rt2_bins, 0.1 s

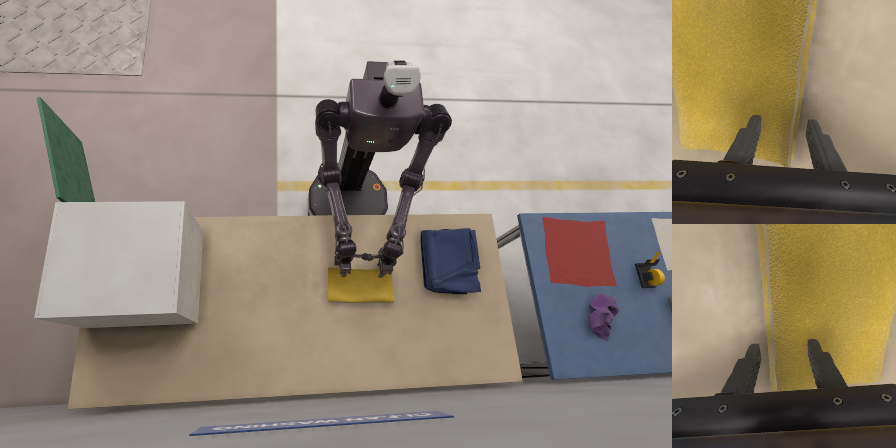R 608 -133 863, 19 5 -98, 98 0 19, 49. L 613 38 863, 19 -6 -98, -98 1 -19, 47. Base. Camera 1026 -372 2686, -33 11 -94, 3 99 10

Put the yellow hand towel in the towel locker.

0 128 128 127 128 129 128 142 128 128 126 128 129 128 144 128 128 128
